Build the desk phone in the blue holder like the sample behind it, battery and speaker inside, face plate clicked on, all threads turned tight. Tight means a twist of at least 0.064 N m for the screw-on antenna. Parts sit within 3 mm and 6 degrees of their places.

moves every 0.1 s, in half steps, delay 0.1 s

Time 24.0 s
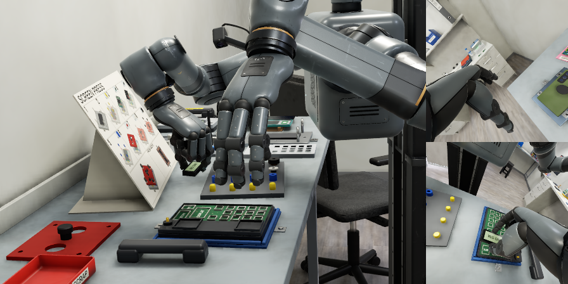C513 R484587572496599512586509450012t517527624i525567625m506544569r487541562e492558659 L509554449501600500540500592096t517513622i529394623m506393625r482393621e596554478

R502538458499488501500e500496458
R500544480e498492484
R500538492e497492500
hold
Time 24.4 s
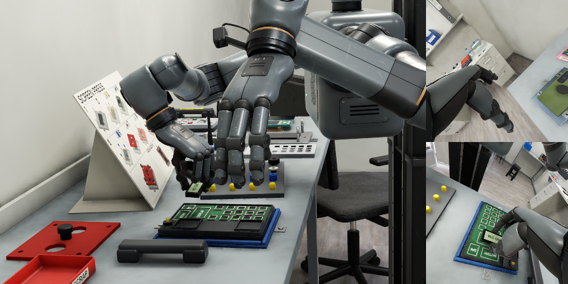C513 R484595564494599512590510457012t517527624i525567625m506544569r487541562e491556648 L509554449501600500540500592096t517513622i529394623m506393625r482393621e596554478

R500504500
hold
hold
hold
R501510501
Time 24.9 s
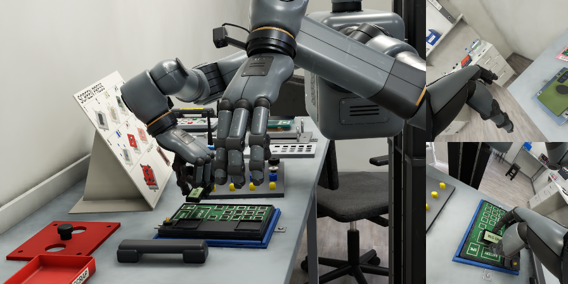C513 R485597563494599511590510457012t517527624i525567625m506544569r487541562e491556648 L509554449501600500540500592096t517513622i529394623m506393625r482393621e596554478

R503522500499500499500
R504526499500502497500
R504526499
R504520499499502499500
